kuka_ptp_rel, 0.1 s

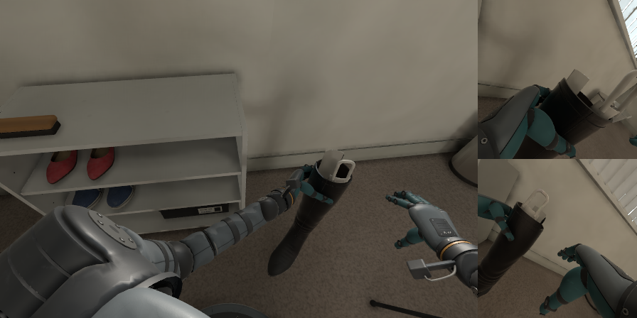R joints 56 48 -82 88 -140 12 -150, 551 -114 506, 33 24 -91, 74 53 41, 96, tips 15 -12 123, 21 106 124, 4 106 125, -12 107 122, -28 104 102. L joints 11 10 -21 75 -28 -7 121, 571 80 471, 61 -73 -31, -77 -64 0, 96, tips 16 14 122, 21 -106 124, 3 -105 125, -13 -103 122, -28 -101 104. Torso joints 395. Camera 115 47 1032, 51 40 -76, 62 -79 0

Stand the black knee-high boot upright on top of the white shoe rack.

L: PTP_REL {A1 0.58, A2 2.66, A3 -1.47, A4 4.23, A5 2.70, A6 -4.55, A7 -0.06}
L: GRIP(89.7)
L: SET_thumb({thumb_x -0.3, thumb_y -1.0, thumb_z 0.0})
